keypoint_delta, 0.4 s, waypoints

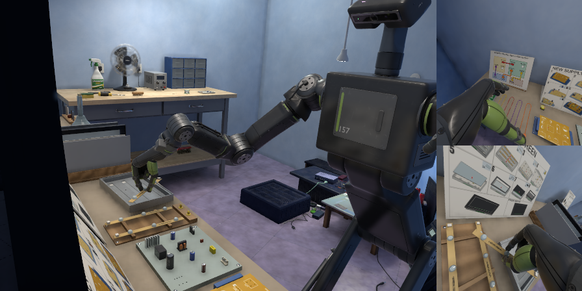R -201 421 923, 0 100 0, -98 0 22, 2, tips 15 35 125, 16 60 126, 6 44 70, -10 41 62, -21 40 56. L 311 126 413, -54 83 14, 24 -1 97, 96, tips 15 12 123, 21 -106 124, 4 -106 125, -13 -107 122, -28 -104 102. Base. Camera 513, 1 29 96, 100 -5 0

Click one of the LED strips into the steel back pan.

R488508506499500500508500498t500504499i500496499m500500500r500500500l501500500 L485498508502502498501502498 B538432499
